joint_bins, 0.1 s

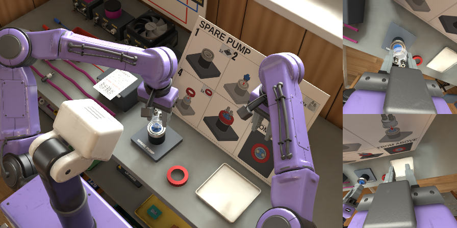R joints 133 20 68 69 -7 -125 88, 531 -110 192, 0 0 -100, 0 -100 0, 30. L joints 149 38 56 111 -15 -102 105, 413 140 117, 0 -1 -100, 29 -96 1, 36. Torso joints 482. Base. Camera -89 -376 1076, 44 41 -79, 70 -72 2

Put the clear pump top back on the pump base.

128 128 128 128 128 128 128 80 128 128 128 128 128 128 128 71 128 128 128 128
